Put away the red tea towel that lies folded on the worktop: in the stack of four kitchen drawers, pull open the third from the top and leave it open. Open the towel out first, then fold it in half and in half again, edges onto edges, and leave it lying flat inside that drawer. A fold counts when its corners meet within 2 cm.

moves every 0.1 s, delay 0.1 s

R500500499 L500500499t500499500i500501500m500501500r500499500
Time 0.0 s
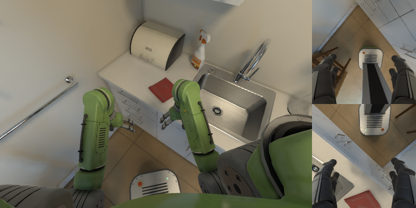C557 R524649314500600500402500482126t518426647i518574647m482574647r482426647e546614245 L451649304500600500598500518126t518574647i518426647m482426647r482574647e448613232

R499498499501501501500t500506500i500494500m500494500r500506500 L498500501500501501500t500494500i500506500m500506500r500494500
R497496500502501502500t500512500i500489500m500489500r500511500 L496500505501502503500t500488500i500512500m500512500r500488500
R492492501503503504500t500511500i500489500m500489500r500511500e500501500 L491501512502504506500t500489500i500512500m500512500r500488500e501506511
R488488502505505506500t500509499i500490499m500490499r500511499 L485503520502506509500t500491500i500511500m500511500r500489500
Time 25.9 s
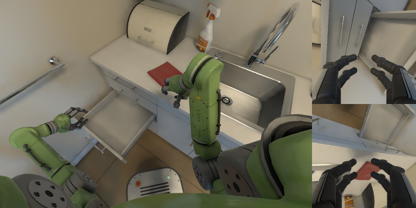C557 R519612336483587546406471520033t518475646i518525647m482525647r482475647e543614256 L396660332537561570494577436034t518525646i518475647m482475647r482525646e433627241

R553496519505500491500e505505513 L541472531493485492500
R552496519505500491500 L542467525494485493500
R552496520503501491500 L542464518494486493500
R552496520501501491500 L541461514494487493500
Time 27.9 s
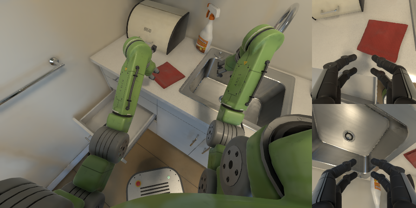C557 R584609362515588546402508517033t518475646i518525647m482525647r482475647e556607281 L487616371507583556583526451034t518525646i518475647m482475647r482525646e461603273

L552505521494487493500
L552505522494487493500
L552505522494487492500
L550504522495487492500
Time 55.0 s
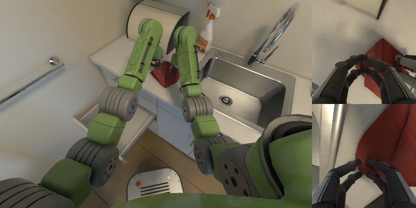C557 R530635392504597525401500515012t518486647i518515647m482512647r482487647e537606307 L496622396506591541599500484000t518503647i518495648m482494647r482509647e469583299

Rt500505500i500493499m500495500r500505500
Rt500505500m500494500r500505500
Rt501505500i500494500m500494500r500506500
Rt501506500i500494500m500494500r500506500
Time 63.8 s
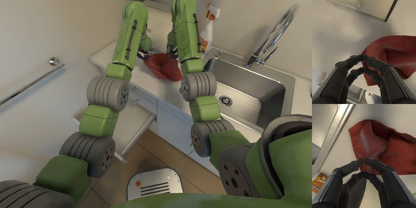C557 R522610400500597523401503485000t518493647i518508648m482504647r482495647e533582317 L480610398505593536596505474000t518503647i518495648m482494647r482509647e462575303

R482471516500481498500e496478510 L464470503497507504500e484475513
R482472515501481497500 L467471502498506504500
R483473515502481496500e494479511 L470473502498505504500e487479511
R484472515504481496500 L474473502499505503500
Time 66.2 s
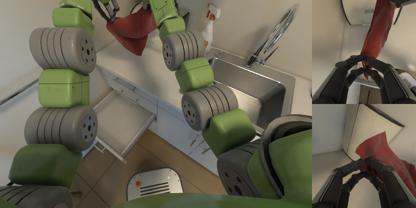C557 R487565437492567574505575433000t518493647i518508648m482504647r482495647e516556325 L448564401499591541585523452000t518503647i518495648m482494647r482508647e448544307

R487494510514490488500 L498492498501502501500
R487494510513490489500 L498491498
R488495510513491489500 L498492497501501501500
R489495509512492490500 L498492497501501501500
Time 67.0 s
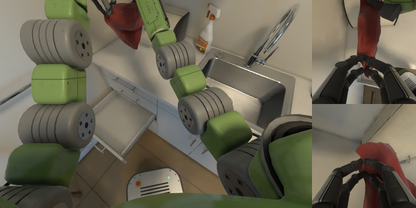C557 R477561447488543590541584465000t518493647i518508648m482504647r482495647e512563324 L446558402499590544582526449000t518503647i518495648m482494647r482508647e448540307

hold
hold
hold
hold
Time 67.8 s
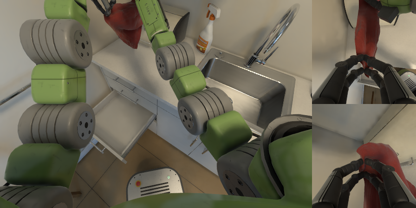C557 R476561447488541590542585467000t518493647i518508648m482504647r482495647e512564324 L446558402499590544582526449000t518503647i518495648m482494647r482508647e447540307

hold
hold
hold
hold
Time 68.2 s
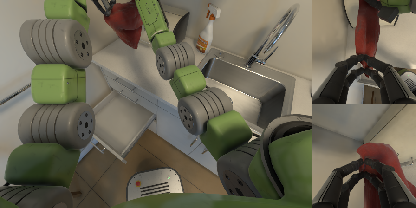C557 R476561447488541590542585467000t518493647i518508648m482504647r482495647e512564324 L446558402499590544582526449000t518503647i518495648m482494647r482508647e447540307

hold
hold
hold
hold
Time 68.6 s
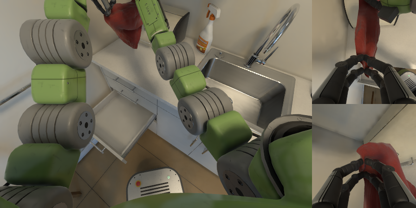C557 R476561447488541590542585467000t518493647i518508648m482504647r482495647e512564324 L446558402499590544582526449000t518503647i518495648m482494647r482508647e447540307

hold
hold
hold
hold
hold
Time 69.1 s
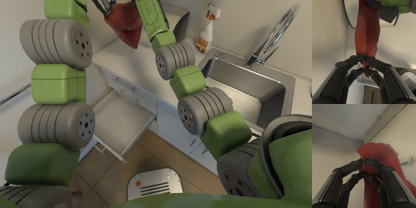C557 R476561447488541590542585467000t518493647i518508648m482504647r482495647e512564324 L446558402499590544582526449000t518503647i518495648m482494647r482508647e447540307

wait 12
Rt500532479i500455465m500457464r500543465
Rt500527484i500462474m500463473r500537474
Rt500521489i500470482m500471481r500529482
R502498498t500515493i500479489m500479489r500521489
R502492498t500512495i500483492m500484492r500516492
R502489498t500510497i500486494m500487494r500514494
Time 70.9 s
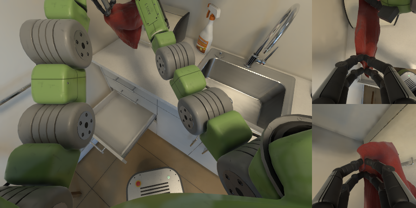C557 R476561447488541590542585467000t518492647i518508648m482504648r482495648e512563324 L446558402499590544582526449000t518503647i518495648m482494647r482508647e447540307

R502501498t500508497i500488495m500489495r500512495
R502515498t500507498i500490496m500490496r500510496
R502506498t500506497i500491496m500492496r500509496
R502485499t500505498r500508497
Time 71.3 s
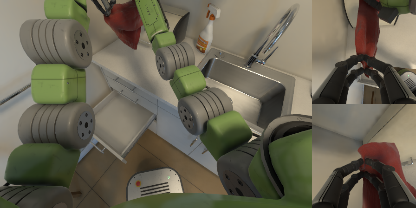C557 R476562447488541590542584467000t518493648i518509648m482505648r482494648e512564324 L446558402499590544582526449000t518503647i518495648m482494647r482508647e447540307

R502488498i500492497m500493497
R501504497t500504498r500507497
R501510497i500493497m500494497
R501503498501499500500
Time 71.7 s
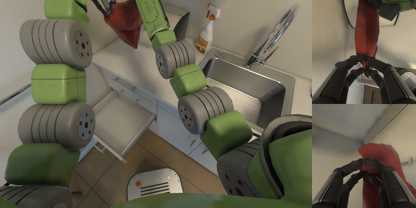C557 R476560447488541590542584467001t518493647i518509648m482505648r482493648e512563324 L446558402499590544582526449000t518503647i518495648m482494647r482508647e447540307

hold
Rm500494498r500506498
Rt500504499
Ri500494498
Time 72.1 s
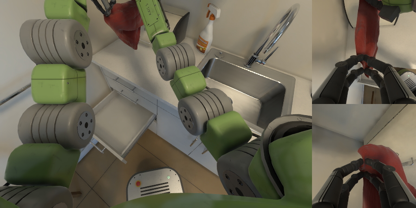C557 R476561447487541590543585468001t518493647i518509648m482505648r482493648e512564324 L446558402499590544582526449000t518503647i518495648m482494647r482508647e447540307

hold
Rt500507497i500488496m500489495r500512495
Rt500517491i500473486m500474485r500527485
Rt500528482i500459472m500461471r500540471
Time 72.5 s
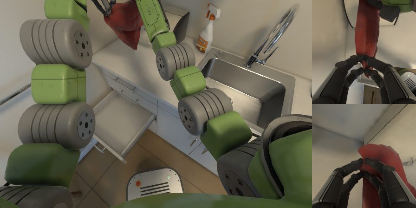C557 R476561447487541590542585468000t518493648i518509648m482505648r482494648e512564324 L446558402499590544582526449000t518503647i518495648m482494647r482508647e447540307

Rt500534476i500452461m500454460r500547460
hold
Rt500534476
hold
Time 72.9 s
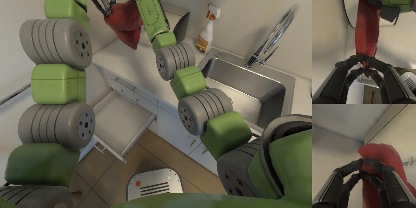C557 R476561447487541590542585468000t518494647i518509648m482504647r482495647e512564324 L446558402499590544582526449000t518503647i518495648m482494647r482508647e447540307

hold
hold
hold
hold
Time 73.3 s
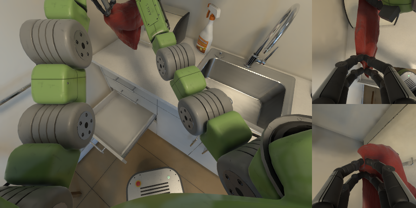C557 R476561447487541590542585468000t518494647i518509648m482504647r482495647e512564324 L446558402499590544582526449000t518503647i518495648m482494647r482508647e447540307

hold
hold
hold
hold
hold
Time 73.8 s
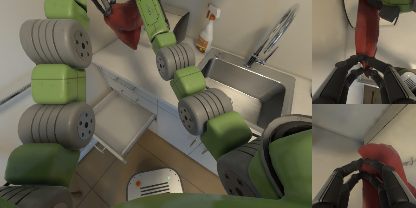C557 R476561447487541590542585468000t518494647i518509648m482504647r482495647e512564324 L446558402499590544582526449000t518503647i518495648m482494647r482508647e447540307

hold
hold
hold
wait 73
R504501497498500500500 L501502499500502501500
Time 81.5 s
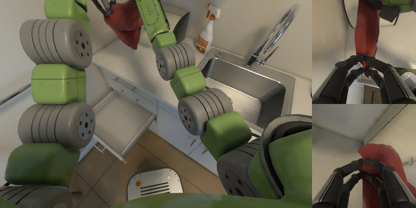C557 R476561447487541590542585468000t518494647i518509648m482504647r482495647e512564324 L446558402499590544582526449000t518503647i518495648m482494647r482508647e447540307

R509504495496500499500 L502504501501504501500
R517507491492499499500 L504509504502508502500
R524513488488498498500 L506514506503512504500
R531515485485498497500 L508518509504516505500
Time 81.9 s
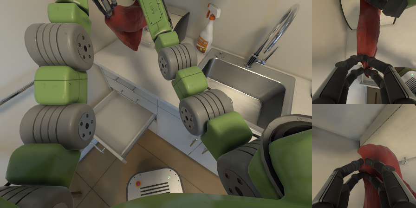C557 R481563445487548587544581462000t518494647i518509648m482504647r482495647e514564324 L447561404500589545577529443000t518503647i518495648m482494647r482508647e448542308

R534518483482498497500 L509520511504518505500
R535519481481498497500 L509522510504519505500
R532520479482498497500 L508522507503518506500
R528523476483498497500 L508524501502518507500
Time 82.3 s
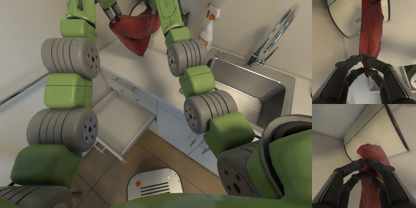C557 R494572438487568572548568445000t518494647i518509648m482504647r482495647e521562325 L450569408505587549558537427000t518503647i518495648m482494647r482508647e447551310

R525524473485498497500 L507523494501518507500
R520525469487498497500 L506523486499518508500
R515526465488498497500 L505523480497518508500
R510526463490498497500e503508496 L505523474495517509500e503525497
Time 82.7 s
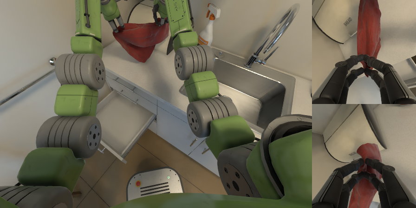C557 R503582427488581557552554434000t518494647i518509648m482504647r482495647e526565324 L453579406508588547533542416000t518503647i518495648m482494647r482508647e448562309

R508527462492498497500 L505524471494516510500
R507528460493499497500 L505524469493516510500
R507528460492499497500 L504523468493516510500
R506527461492498497500e502526484 L504523468494516509500e503509494
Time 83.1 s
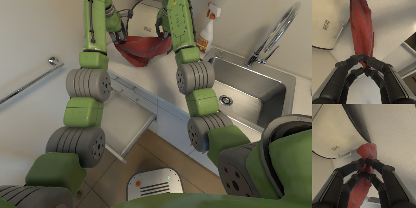C557 R507592412490587548556545430000t518494647i518509648m482504647r482495647e529574317 L455588395506592538507538408000t518503647i518495648m482494647r482508647e450572306

R506528462493498497500 L505524468495516509500
R506527465493498496500 L505523470496515508500
R506525467494498496500 L504521471497514507500
R506524468495498496500 L503519472497514506500e502516481
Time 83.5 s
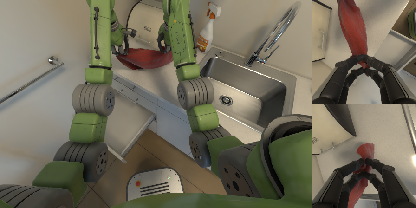C557 R510603398492592539559536428000t518494647i518509648m482504647r482495647e530584309 L457597383502595532482532407000t518503647i518495648m482494647r482508647e452580299

R506524469495499495500e501510488 L503519473498514505500e501513478
R506523470495499495500 L504518473499514504500
R505525470496498495500 L504519472499514504500
R506525470496498495500 L504519473499513504500
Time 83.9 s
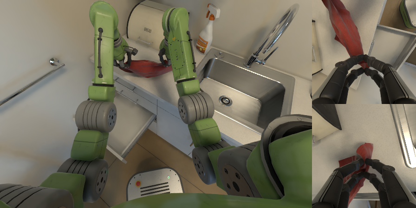C557 R512615385497594533563528427000t518494647i518509648m482504647r482495647e531593300 L459607372502595530461529412000t518503647i518495648m482494647r482508647e452589290

R506523471496498495500 L504518473500513504500
R506523471496499495500 L504519473500514504500
R506524470496499495500 L504519473499514504500
R506523471496498495500 L504518474499513504500
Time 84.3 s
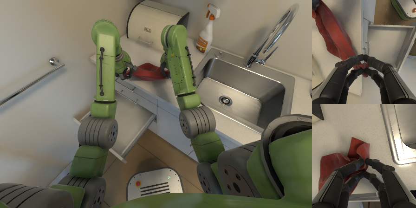C557 R515625374502596529566520428000t518494647i518509648m482504647r482495647e532599291 L461615361502595530443526422000t518503647i518495648m482494647r482508647e453598281

R506521473496498496500 L503516475500512504500
R505516479497499497500e502511487 L502512481500510503500
R503510486498500497500e501509493 L502508487499507502500
R501505494e500505499 L501504494
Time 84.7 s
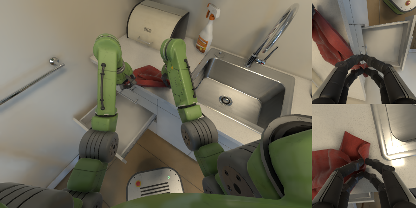C557 R517632364507597525568514428000t519494647i518509648m482504647r482495647e534604283 L462620353502595530431523432000t518503647i518495648m482494647r482508647e453605273

hold
R501501499499500500500 Le498486490
Le498486490
hold
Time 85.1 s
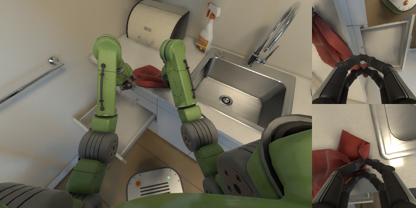C557 R518632363508597524569512428000t519494647i518509648m482504647r482495647e534605282 L462620352502596529429522433000t518503647i518495648m482494647r482508647e453605271

hold
R500499499
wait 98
Rt500532477i500453463m500456463r500545463
Rt500520486i500467478m500471478r500530478
Rt500499497i500494494m500498495r500503495
